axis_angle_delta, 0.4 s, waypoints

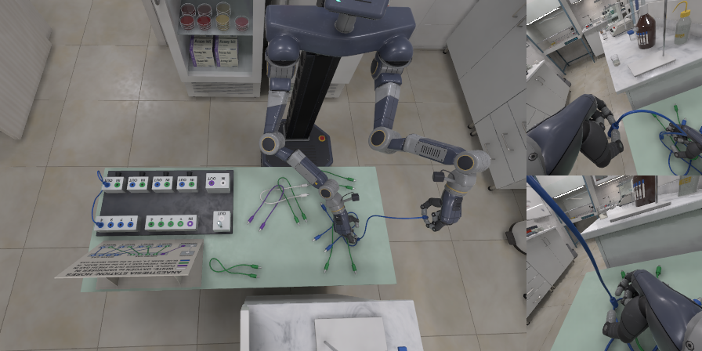R 674 117 805, 21 76 -62, 96 -27 0, 17, tips 17 25 107, 17 69 108, 6 44 74, -10 40 66, -22 39 60. L 676 245 1070, 3 -26 -97, -99 -11 0, 3, tips 18 -34 106, 18 -58 108, 6 -45 62, -10 -43 56, -22 -42 51. Base. Camera 852 -338 1963, -36 5 -93, 3 100 4

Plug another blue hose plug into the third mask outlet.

right position: 0.1 -0.2 0.0; rotation: 0.24 0.05 -0.97 0.1; gripper: 1.6; thumb: -0.1 0.0 0.0; index: 0.0 0.0 0.0; middle: 0.0 0.0 0.0; ring: 0.0 0.0 0.0; little: 0.0 0.0 0.0
left position: 0.0 -0.1 0.0; gripper: 0.0; thumb: 0.2 -1.7 -1.0; index: 0.4 1.7 -1.1; middle: 0.0 0.1 0.1; ring: 0.0 0.0 0.0; little: 0.0 0.0 0.0
base: 0.0 0.0 0.0
